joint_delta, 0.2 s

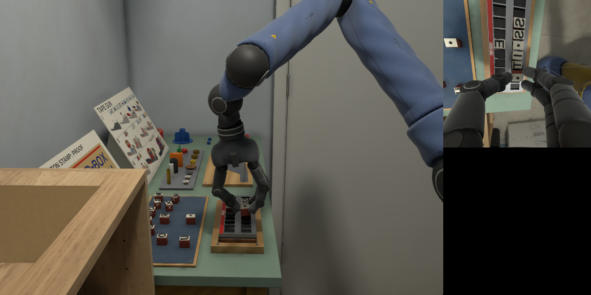R joints -10 136 11 123 -70 42 -22, 511 -483 94, -18 -3 -98, -91 38 16, 17, tips 0 -20 176, 15 20 178, -15 19 178. Torso joints 382. Base. Camera 875 383 523, -32 -90 -29, -94 34 -1

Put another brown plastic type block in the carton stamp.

R500498500501501498501486t500506498i500494498m500494498 B500500500
